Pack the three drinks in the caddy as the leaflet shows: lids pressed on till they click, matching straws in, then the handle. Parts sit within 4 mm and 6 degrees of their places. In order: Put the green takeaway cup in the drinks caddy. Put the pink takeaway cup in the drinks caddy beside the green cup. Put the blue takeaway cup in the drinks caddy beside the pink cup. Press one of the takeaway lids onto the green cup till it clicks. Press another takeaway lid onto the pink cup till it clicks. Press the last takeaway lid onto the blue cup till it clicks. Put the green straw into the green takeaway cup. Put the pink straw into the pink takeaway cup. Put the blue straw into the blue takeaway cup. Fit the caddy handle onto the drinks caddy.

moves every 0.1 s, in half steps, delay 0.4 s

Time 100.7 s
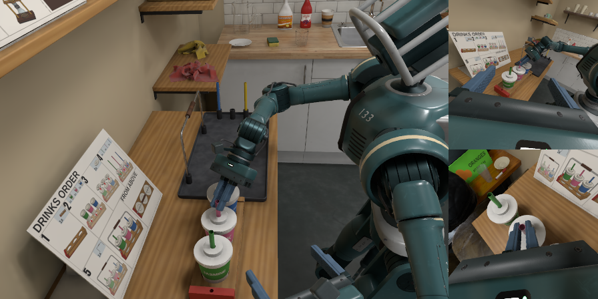C535 R483663426454572449426501568011e534636523 L514624351464517592593500537110e584663331

hold
hold
hold
hold
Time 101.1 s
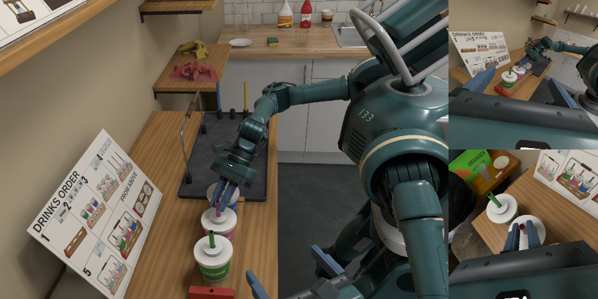C535 R483664426453572449426500568020e534636523 L514624351464517592593500537110e584663331

hold
R500490500
R499478502
R501466504e496474505
R499456510
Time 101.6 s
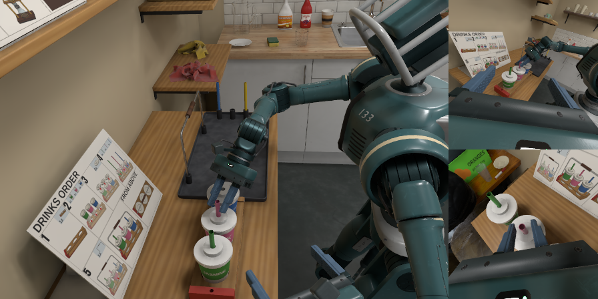C535 R483664426453572449426500568032e534636523 L514624351464517592593500537110e584663331

R499454525500502500500
R499456539500504500500
R500462558500508500500
R501472577501510498500
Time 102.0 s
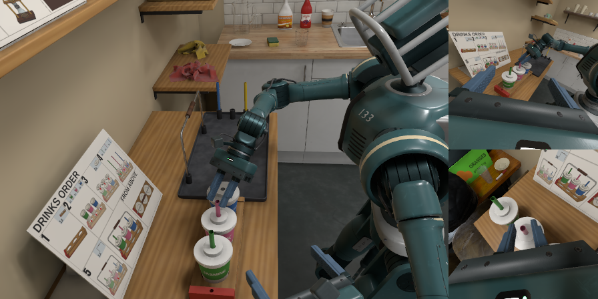C535 R483658426453572449426500568032e534633524 L514624351464517592593500537110e584663331

R499480591500514500500
R498486601500520500500
R500494608500522500500
R500498610500524500500
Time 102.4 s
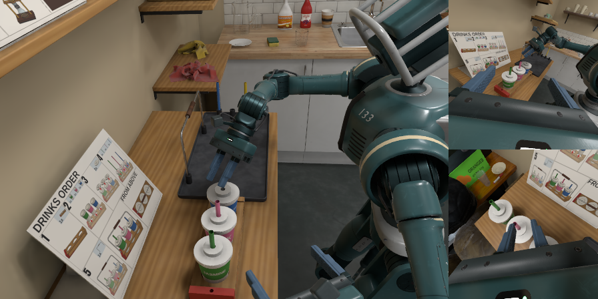C535 R483649437451572451429500571032e535628530 L514624351464517592593500537110e584663331

R500502610500526500500
R500504610501526498500
R500502610501526498500
R499500612500526500500
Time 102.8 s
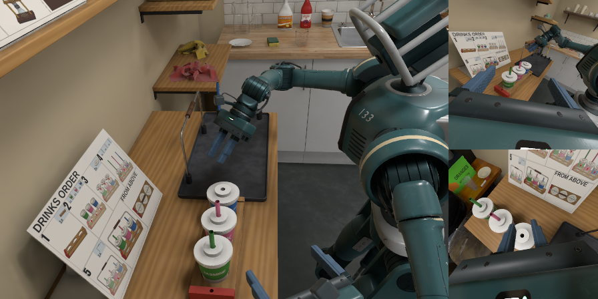C535 R483646463443572460443500582032e544628550 L514624351464517592593500537110e584663331

R499502612500526500500e559496556
R499502612500526500500e559492550
R500502610502524501500
R500502610502524501500
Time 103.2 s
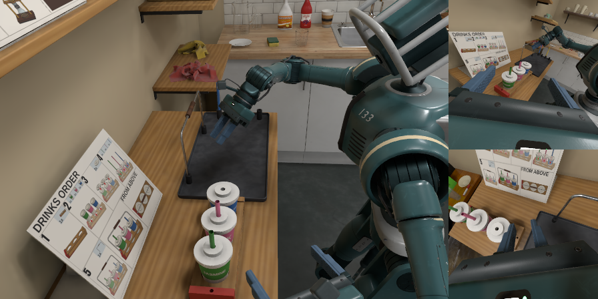C535 R483647484437572470458501591032e553629561 L514624351464517592593500537110e584663331

R499502612500526500500
R499502612500526500500
R499500612500526500500
R499502612500526500500
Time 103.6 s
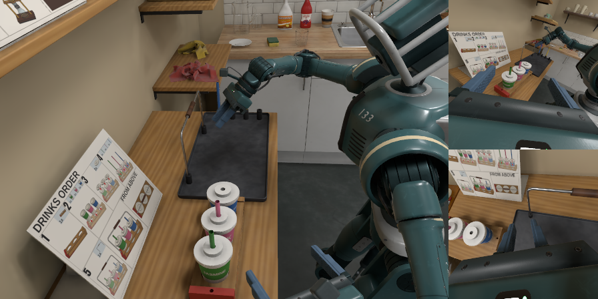C535 R483647512432572485478500598032e569628574 L514624351464517592593500537110e584663331

R501502613500526500500
R501500613502526501500e543486516
R501502613502526501500e538488513
R499500612500526500500
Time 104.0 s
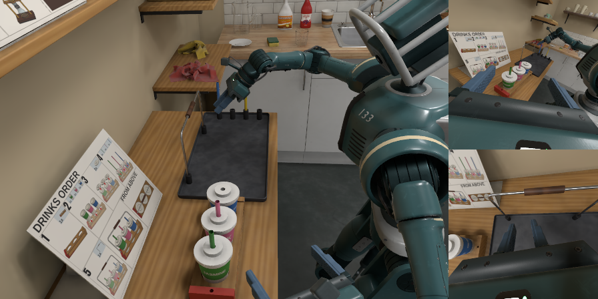C535 R483647534431572496496501600032e578628579 L514624351464517592593500537110e584663331

R501502613500526500500
R502502611500526500500
R502502611500526500500
R501502613500526500500
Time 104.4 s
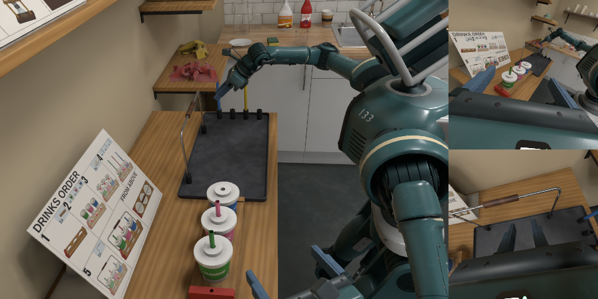C535 R484648559431572510515500599032e588626583 L514624351464517592593500537110e584663331

R501504613502524501500
R500506608502520501500
R500512602500516500500
R499516591500510500500
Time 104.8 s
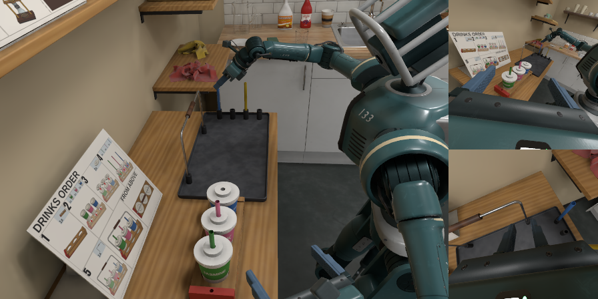C535 R484648584435572523534501594032e592626584 L514624351464517592593500537110e584663331

R501522571502506501500
R501524548502504501500
R501520525
R499514510
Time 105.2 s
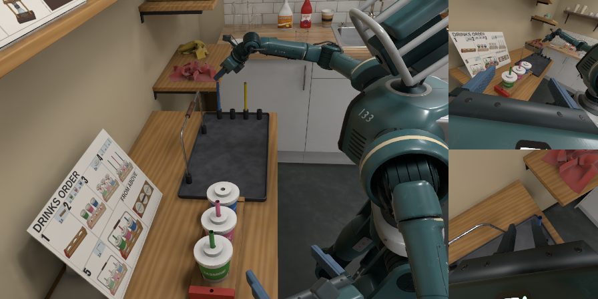C535 R485650607439572532547501588032e592626584 L514624351464517592593500537110e584663331

hold
hold
hold
hold
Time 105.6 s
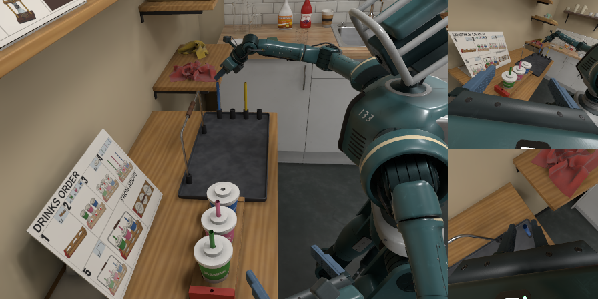C535 R485655617439572534549500587032e591628583 L514624351464517592593500537110e584663331

hold
R495510503
R488520505e490500497
R486536504
R488544505
R495542503
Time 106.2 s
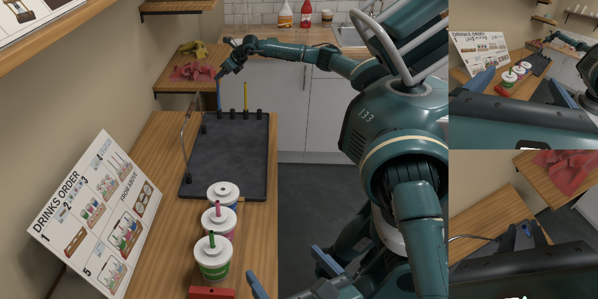C535 R485655616439572534549500587032e591628583 L514624351464517592593500537110e584663331

R500530500
R501514498
R500504500
hold
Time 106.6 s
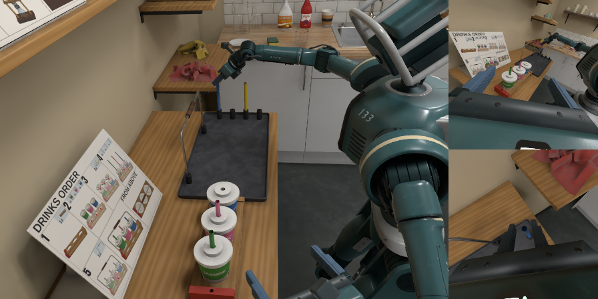C535 R482663618439572534549500587032e588630583 L514624351464517592593500537110e584663331

hold
R500500500498500499476
hold
hold
hold
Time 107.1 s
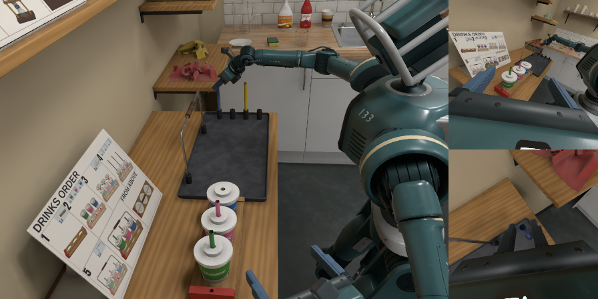C535 R482666618439572534549500587032e589630582 L514624351464517592593500537110e584663331

hold
hold
R500500500500500500497
hold
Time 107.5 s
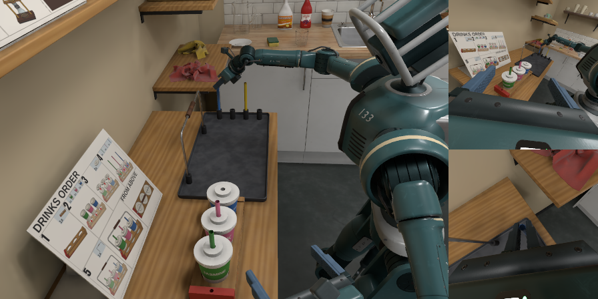C535 R482666618439572534549501587011e588630582 L514624351464517592593500537110e584663331

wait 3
R500490500
R500480500
R500462500
R501450498
R501444490500500500497
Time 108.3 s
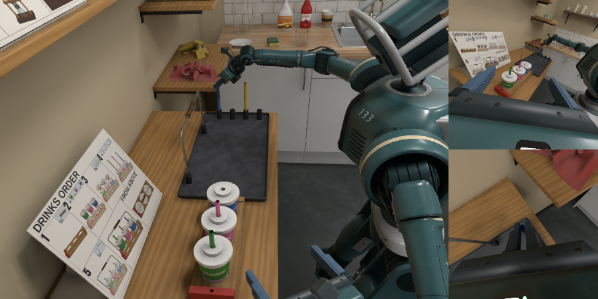C535 R482666618439572534549500587011e588630582 L514624351464517592593500537110e584663331

R499446475
R500452450499496502500
R502460428500490500500
R503468409500486500500
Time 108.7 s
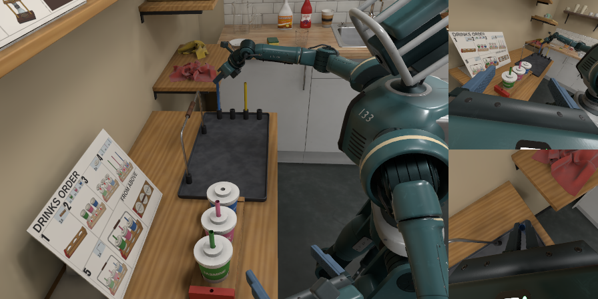C535 R482657617439572534549500587011e588628583 L514624351464517592593500537110e584663331

R502474397500480500500
R502478390500476500500
R503480388498472499500e504492501
R501482386498470499500e496492499
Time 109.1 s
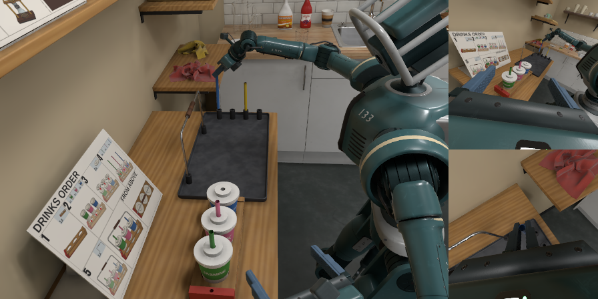C535 R482647605437572531544500590011e590626583 L514624351464517592593500537110e584663331

R501484386501472498500e488492499
R502484384501472498500e481496495 Le501502496
R502480384498470499500
R503482387498470499500
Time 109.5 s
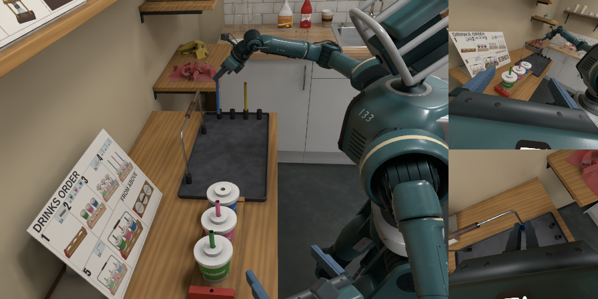C535 R483643584433571521530500595011e591625583 L514624351464517592593500537110e584663331

R503486387500472500500
R503482387500472500500
R503482387500470500500
R503482388500470500500
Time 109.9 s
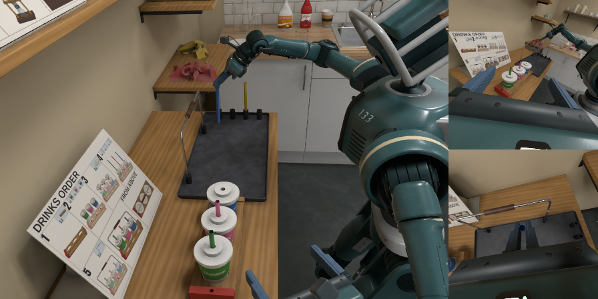C535 R483638555431572503506500600011e585624582 L514624351464517592593500537110e585663331

R503484387500472500500
R503482387498472499500e447486473
R503482387498472499500
R503482387500472500500
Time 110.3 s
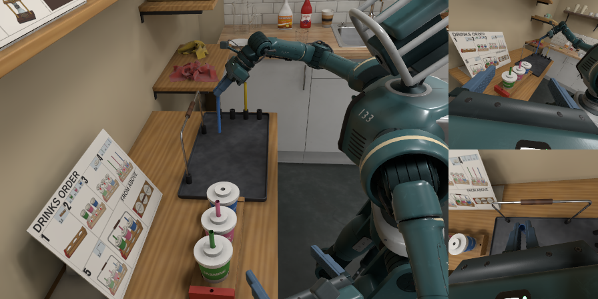C535 R484635530431572489484500599011e575623578 L514624351464517592593500537110e585663331

R503482387500470500500
R503484388500470500500
R503484388500472500500
R505486387500474500500
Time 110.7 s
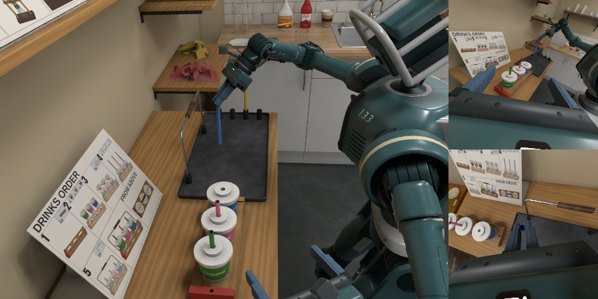C535 R484631508435572476466501594011e566621573 L514624351464517592593500537110e585663331

R505488387498476499500
R503494395498482501500
R502500405499486502500
R502508428
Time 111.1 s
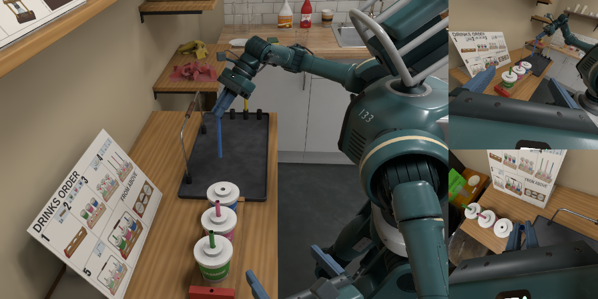C535 R485627483442572463446500584011e553619562 L514624351464517592593500537110e585663331

R503516451500496500500
R501516473
R501512488
R501506496
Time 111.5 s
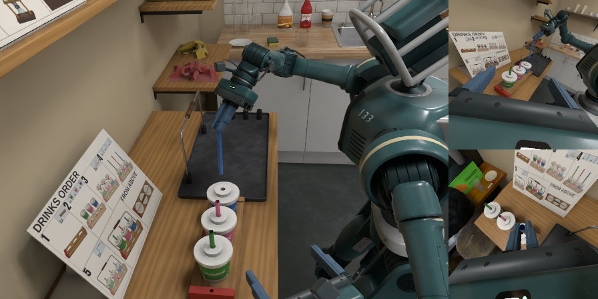C535 R486626458448572454433500575011e541617545 L514624351464517592593500537110e585663331

hold
hold
hold
hold
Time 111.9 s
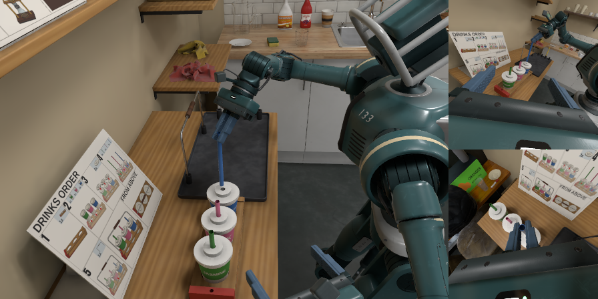C535 R486629452449572453433500574011e540617543 L514624351464517592593500537110e585663331

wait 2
R500506500
R502512499
R502516499
R502518501
R502526501
R500536500
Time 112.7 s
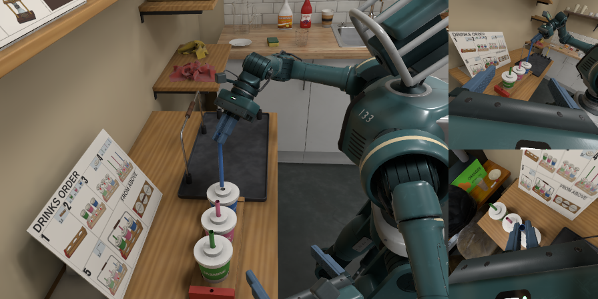C535 R486630452449572453433500574011e540618543 L514624351464517592593500537110e585663331

R498554499
R498568499
R500574500e507536506
R500576500501500498500e507530506
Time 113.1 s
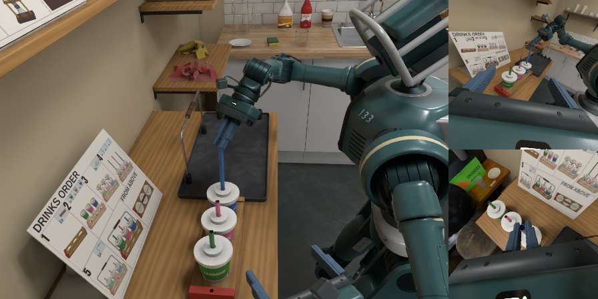C535 R487634452449572453433500574011e540620544 L514624351464517592593500537110e585663331

R499572498e506536502
R499568498e506534502
R500550500e506526502
R502530501
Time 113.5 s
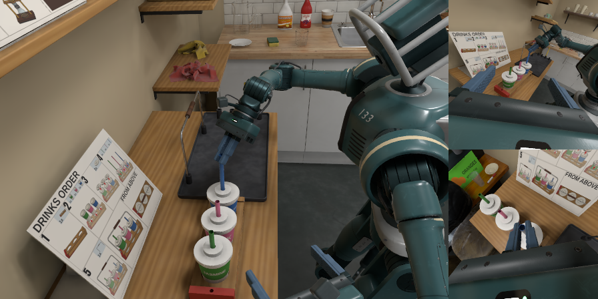C535 R486650452449572454433500574011e541629545 L514624351464517592593500537110e585662331

R502512501
hold
R500502500
hold
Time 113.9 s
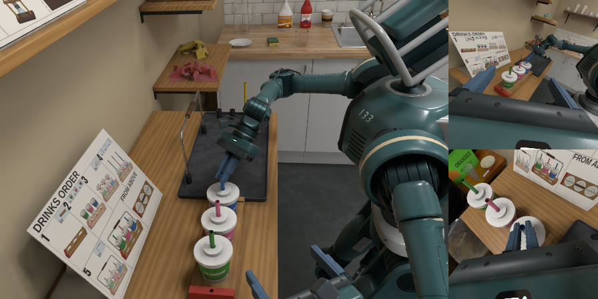C535 R486662452450573454433501574011e542635546 L514624351464517592593500537110e585663331

R500502500501500498521
hold
R498500499500500500500
hold
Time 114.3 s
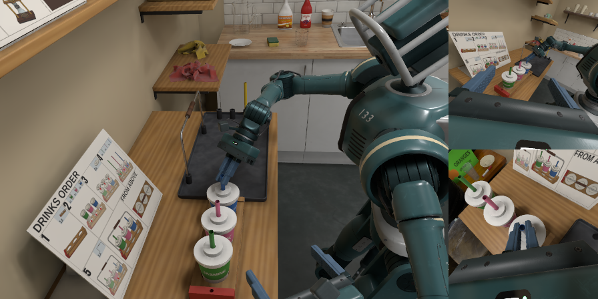C535 R486664452449573454433500574011e543636546 L514624351464517592593500537110e585663331

hold
hold
hold
R500490500500500500508
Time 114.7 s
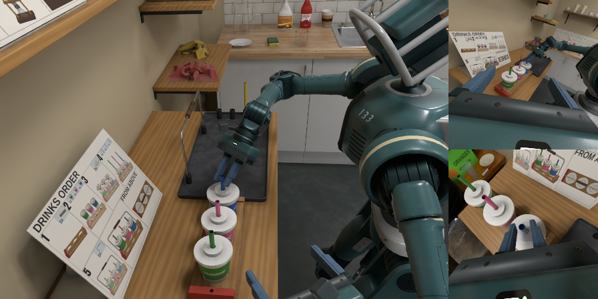C535 R486664452450573454433501574032e543636546 L514624351464517592593500537110e585663331

R500478500
R501460502
R500448508502498501500
R498442516505496504500
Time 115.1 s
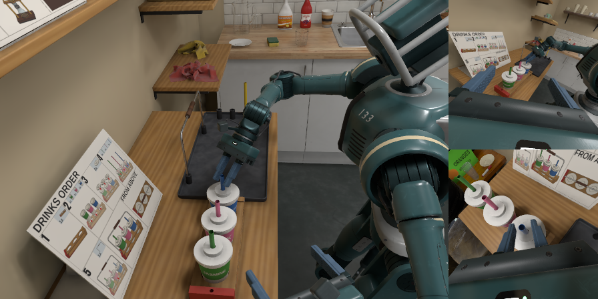C535 R486664452450573454433501574032e543636546 L514624351464517592593500537110e585663331

R492440527507496504500
R490446541510492507500
R487456552512490508500
R485466568516488511500
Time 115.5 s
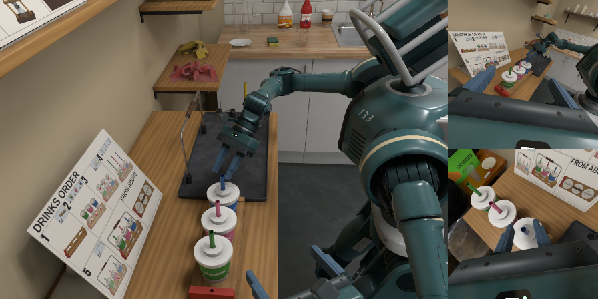C535 R486654453450573454432500573040e542629546 L514624351464517592593500537110e585663331

R483472582520486512500
R480482592521484512500
R478488600521484514500
R476494606523482515500
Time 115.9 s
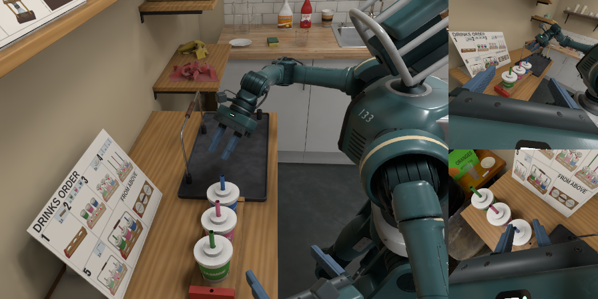C535 R484644461449574456429491570040e544624550 L514624351464517592593500537110e585663331

R475498609523482515500
R475502609523482515500
R477504610525482515500
R477502610525482515500e541496532
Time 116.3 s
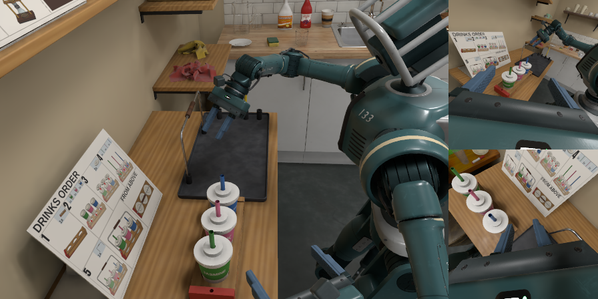C535 R480640481446575462423474558040e551621560 L514624351464517592593500537110e585663331

R475502609525482515500
R475504609522482517500
R477508610523484515500
R477512604521486514500
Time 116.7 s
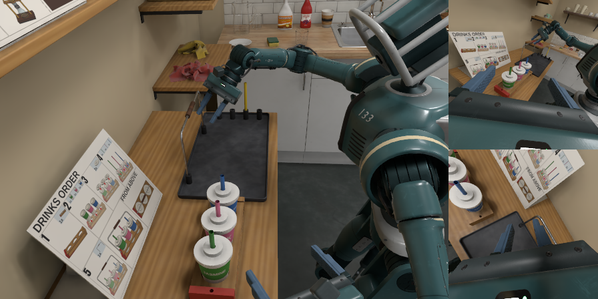C535 R474640509441575468420454538040e564622571 L514624351464517592593500537110e585663331

R480516592516488511500
R484522570510492507500
R488526549507496504500
R494520527
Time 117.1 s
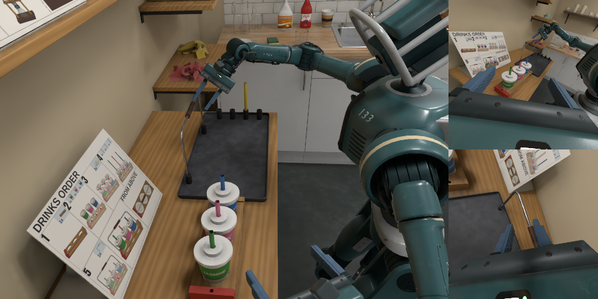C535 R470641530437573473422441521040e569623575 L514624351464517592593500537110e585663331

R499514512
hold
hold
hold
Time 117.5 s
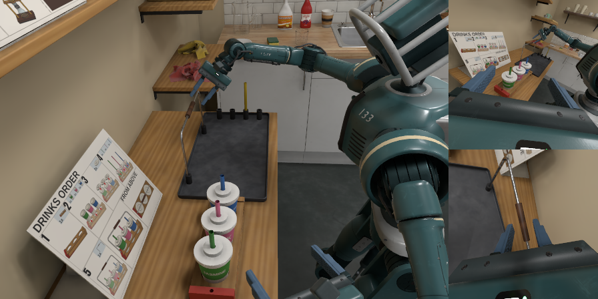C535 R466645546435571475425435511040e573625577 L514624351464517592593500537110e585663331

R500500500
hold
hold
R492508498
R485518494
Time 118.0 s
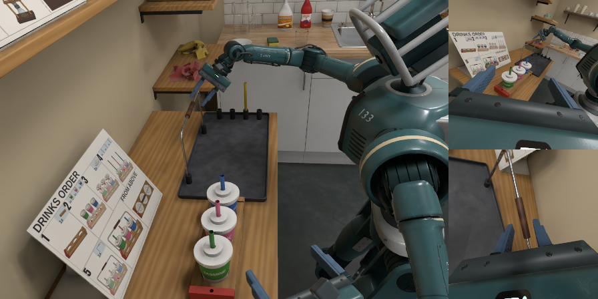C535 R466647547435571475425435511040e573626577 L514624351464517592593500537110e585663331

R476528491
R470534487
R474532489
R481522493
R490510497
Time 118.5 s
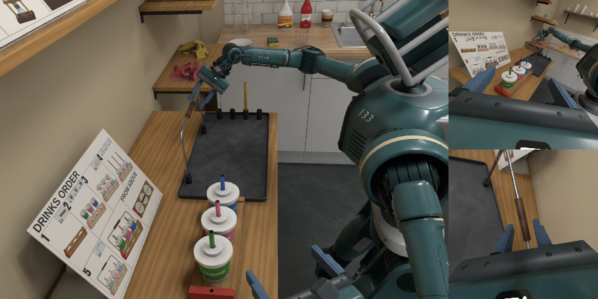C535 R464650547435571475425435511040e572626576 L514624351464517592593500537110e585663331

hold
hold
R502500501500500500460
hold
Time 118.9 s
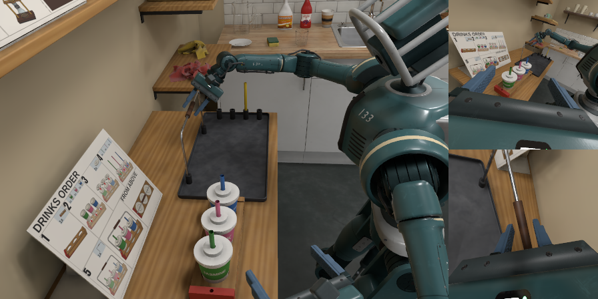C535 R459656545435572475425435511040e567629573 L514624351464517592593500537110e585663331

hold
hold
hold
hold
hold
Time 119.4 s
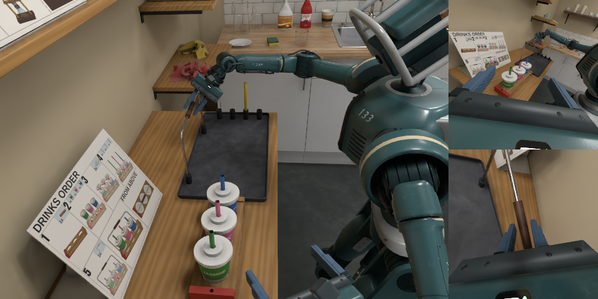C535 R459656545435572475425435511026e567629573 L514624351464517592593500537110e585663331

hold
R498492499
R498480499
R500464500
R501454498
R501454488
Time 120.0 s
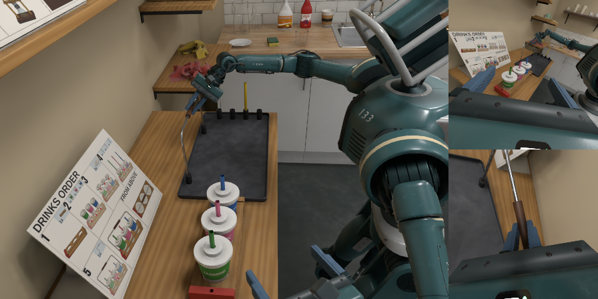C535 R459656545435572475425435511017e567629573 L514624351464517592593500537110e585663331

R501456473
R502466449
R504474428
R506484412e479484486
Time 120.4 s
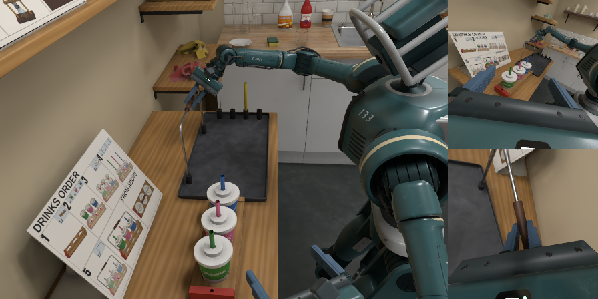C535 R459648544435572475425435511017e566626573 L514624351464517592593500537110e585663331

R507490402e480484484
R508494398499498502500
R509496396
R507500396
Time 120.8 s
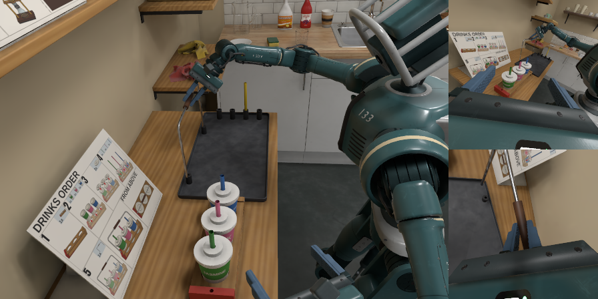C535 R459641532435572475425435511017e563623571 L514624351464517592593500537110e585663331

R507500396
R509500396499500502500
R509498394
R509500396
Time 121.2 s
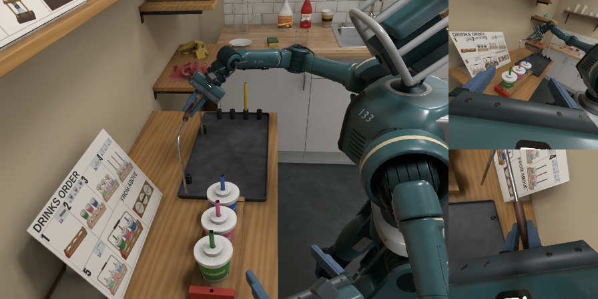C535 R461640509434571475425434510017e557621566 L514624351464517592593500537110e585663331

R507500396
R507500396501500502500
R508500398
R509500396
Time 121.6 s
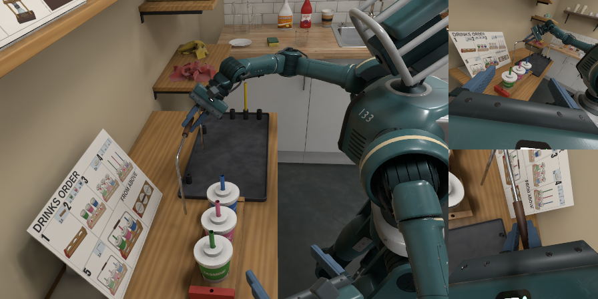C535 R463640483434571475426434511017e546619553 L514624351464517592593500537110e585663331

R509500396
R513500396499500502500
R516500399
R520500408
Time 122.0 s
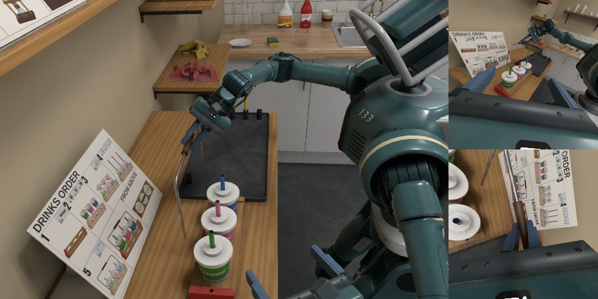C535 R464640463433570475426433510017e539618542 L514624351464517592593500537110e585663331

R523500417
R532502438
R539504459
R540504478
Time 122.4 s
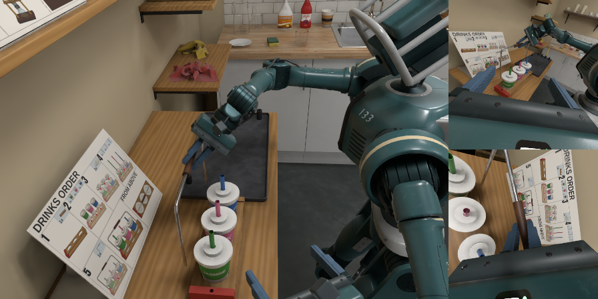C535 R467641441433570475427433510017e533616524 L514624351464517592593500537110e585663331

R536504491
R528502497
R517502499
hold
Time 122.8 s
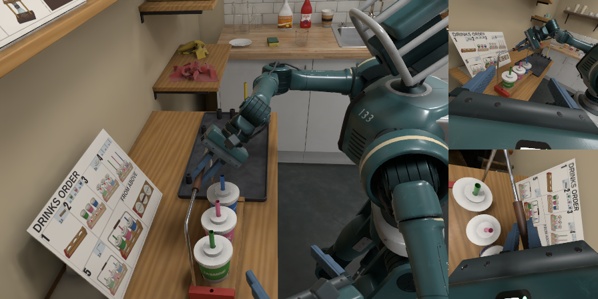C535 R474641428433570475427433510017e532615513 L514624351464517592593500537110e585663331

hold
hold
hold
hold
